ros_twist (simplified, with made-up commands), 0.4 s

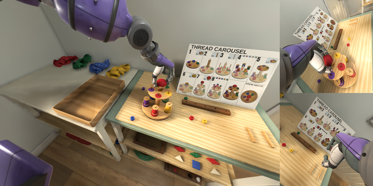R 534 -345 231, 0 0 -100, 99 17 0, 12, tips 17 28 106, 18 66 108, 6 43 74, -10 40 66. L 537 49 185, 0 0 -100, -69 72 0, 47, tips 15 -16 124, 24 -78 126, 6 -78 126, -10 -40 65. Base. Head 20 43. Camera 190 28 436, 69 24 -68, 33 -94 0

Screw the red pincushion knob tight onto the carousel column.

right_twist: {linear: {x: 0.000, y: 0.000, z: 0.000}, angular: {x: 0.00, y: 0.00, z: 0.00}}
right_gripper: {position: 0.012}
right_thumb: {thumb_x: 0.000, thumb_y: 0.000, thumb_z: 0.000}
right_index: {index_x: 0.000, index_y: 0.000, index_z: 0.000}
right_middle: {middle_x: 0.000, middle_y: 0.000, middle_z: 0.000}
right_ring: {ring_x: 0.000, ring_y: 0.000, ring_z: 0.000}
left_twist: {linear: {x: -0.002, y: 0.000, z: -0.001}, angular: {x: 0.00, y: 0.01, z: 1.22}}
left_gripper: {position: 0.046}
left_thumb: {thumb_x: 0.000, thumb_y: 0.000, thumb_z: 0.000}
left_index: {index_x: 0.000, index_y: 0.000, index_z: 0.000}
left_middle: {middle_x: 0.000, middle_y: 0.000, middle_z: 0.000}
left_ring: {ring_x: 0.000, ring_y: 0.000, ring_z: 0.000}
cmd_vel: {linear: {x: 0.000, y: 0.000}, angular: {z: 0.000}}
head: {pan: 0.00, tilt: 0.00}
